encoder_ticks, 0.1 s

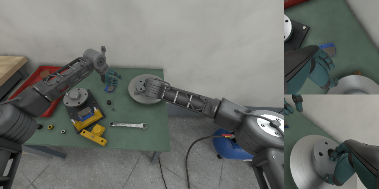R joints 87 16 -101 75 46 -56 73, 692 0 65, 14 1 -99, 99 9 14, 41, tips 14 20 124, 22 73 125, 7 78 125, -11 43 56. L joints 84 31 -84 61 81 -73 125, 733 188 117, 27 -68 -68, -11 -72 68, 28, tips 15 -25 124, 21 -69 125, 4 -69 125, -12 -69 122. Torso joints 288. Base. Camera 235 5 625, 61 4 -79, 7 -100 0
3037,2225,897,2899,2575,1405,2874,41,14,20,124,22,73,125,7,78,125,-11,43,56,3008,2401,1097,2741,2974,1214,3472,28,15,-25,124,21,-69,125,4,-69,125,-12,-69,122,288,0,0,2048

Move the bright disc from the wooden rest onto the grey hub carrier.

3038,2238,896,2929,2567,1394,2887,26,18,57,110,21,49,118,5,53,117,-10,43,56,3006,2405,1096,2748,2973,1215,3476,29,15,-25,124,21,-69,125,4,-69,125,-12,-69,122,288,0,0,2048
